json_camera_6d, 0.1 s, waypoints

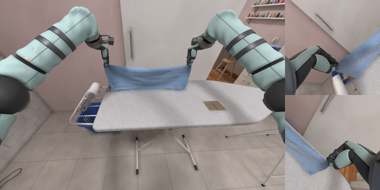R 253 -173 518, -1 76 65, -6 -65 76, 0, tips 12 30 104, 18 38 104, 3 37 105. L -186 -163 494, -2 76 65, 7 65 -76, 0, tips 13 -31 105, 18 -40 105, 6 -40 105. Camera 1248, 2 -77 -64
{"right": {"position": [0.253, -0.173, 0.518], "rotation": [-0.998, 0.031, -0.052, -0.060, -0.645, 0.762], "gripper": 0.000, "thumb": [0.012, 0.030, 0.104], "index": [0.018, 0.038, 0.104], "middle": [0.003, 0.037, 0.105]}, "left": {"position": [-0.186, -0.163, 0.494], "rotation": [0.998, -0.026, 0.065, 0.067, 0.648, -0.759], "gripper": 0.000, "thumb": [0.013, -0.031, 0.105], "index": [0.018, -0.040, 0.105], "middle": [0.006, -0.040, 0.105]}}

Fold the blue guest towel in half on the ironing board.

{"right": {"position": [0.252, -0.161, 0.510], "rotation": [-0.998, 0.030, -0.053, -0.060, -0.644, 0.763], "gripper": 0.000, "thumb": [0.016, 0.054, 0.092], "index": [0.014, 0.021, 0.095], "middle": [0.005, 0.030, 0.100]}, "left": {"position": [-0.185, -0.151, 0.486], "rotation": [0.997, -0.035, 0.067, 0.074, 0.642, -0.763], "gripper": 0.000, "thumb": [0.016, -0.058, 0.092], "index": [0.015, -0.023, 0.096], "middle": [0.005, -0.033, 0.101]}}
